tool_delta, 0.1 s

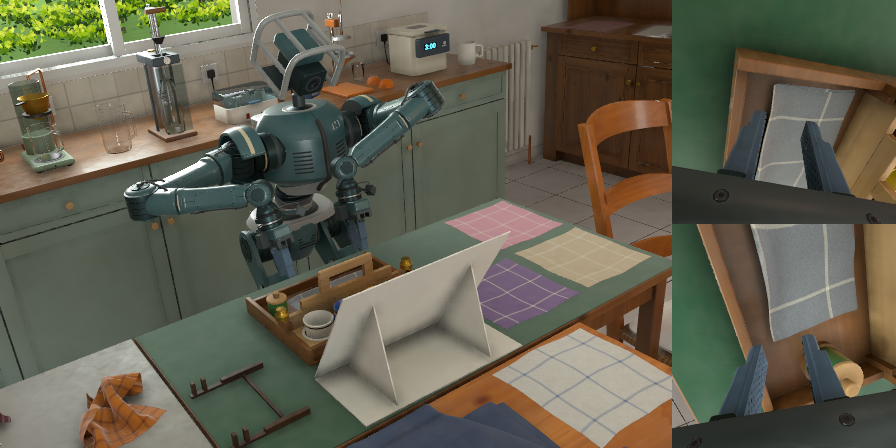R -197 808 1547, 22 95 -22, 52 -31 -80, 33. L -9 808 1666, 12 95 -28, 53 -30 -79, 33. Base. Camera 901, -4 41 91, 100 9 0

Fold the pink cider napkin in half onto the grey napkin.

R500504485506500500502 L501504485506500500502 B500500500
